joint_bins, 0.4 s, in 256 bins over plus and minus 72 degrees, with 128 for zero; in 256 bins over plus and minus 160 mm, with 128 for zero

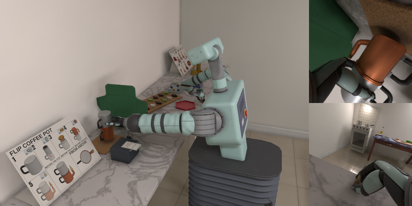R joints 52 93 -72 79 -142 119 -25, 326 -673 19, -2 -52 -85, -100 4 0, 14, tips 13 25 104, 18 51 105, 3 53 105. L joints 93 27 -102 78 14 -96 56, 704 69 134, 75 63 18, -64 76 2, 70, tips 13 -1 106, 18 -83 106, 4 -82 106. Torso joints 173. Base. Camera -120 1182 832, 38 -83 -40, -91 -40 -3

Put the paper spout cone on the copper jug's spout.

128 128 128 128 128 128 128 0 128 129 129 128 125 128 128 126 128 128 128 128 128 128 128 128 173 128 128 128 128 128 128 128 128 128 128 128 128 128
